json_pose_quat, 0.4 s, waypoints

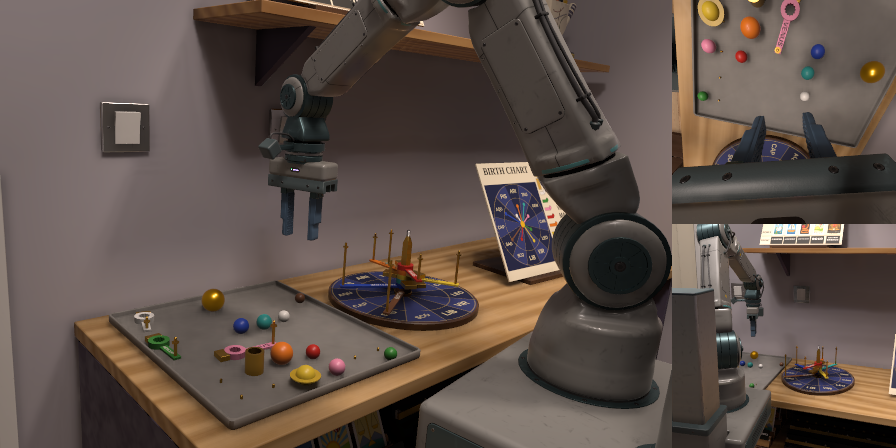R 540 42 192, 0 0 -100, 98 20 0, 41. Base. Camera -127 722 423, 64 -74 -22, -75 -66 6
{"arm": {"position": [0.540, 0.042, 0.192], "rotation": [0.002, -0.633, -0.774, 0.001], "gripper": 0.041}, "base": [0.000, 0.000, 0.000]}

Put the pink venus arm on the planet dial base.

{"arm": {"position": [0.541, 0.189, 0.112], "rotation": [0.002, -0.770, -0.638, 0.000]}}
